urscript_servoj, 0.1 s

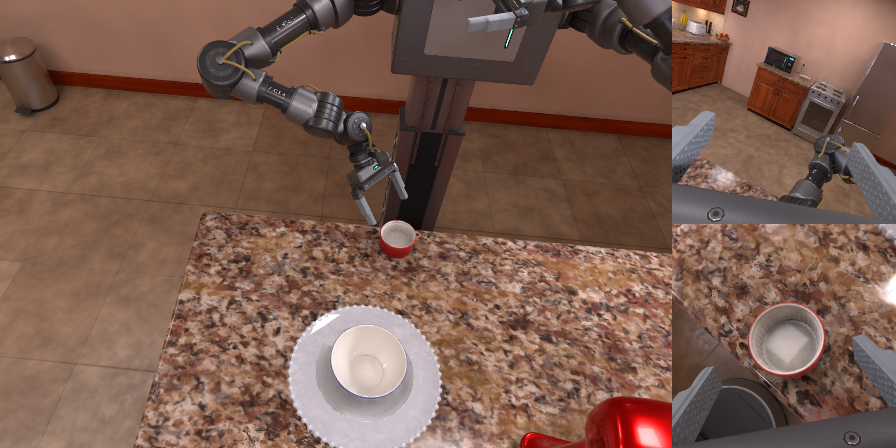R joints 67 53 -105 135 -25 -42 -94, 402 -157 109, 41 50 -77, 78 -63 0, 110. L joints 94 16 -48 131 -56 -29 -46, 402 -104 609, 31 -95 -7, -94 -32 12, 110. Torso joints 910. Camera 1175 -253 956, -64 -2 -77, -8 100 4
servoj([1.1711, 0.9305, -1.8259, 2.3582, -0.4440, -0.7379, -1.6327]) # right
rq_move(0) # right
servoj([1.6402, 0.2742, -0.8409, 2.2887, -0.9836, -0.4980, -0.8031]) # left
rq_move(0) # left
set_torso([0.910])

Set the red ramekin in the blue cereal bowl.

servoj([1.1268, 0.9043, -1.8166, 2.3029, -0.4042, -0.7295, -1.6842]) # right
servoj([1.6389, 0.2747, -0.8406, 2.2876, -0.9828, -0.4971, -0.8052]) # left
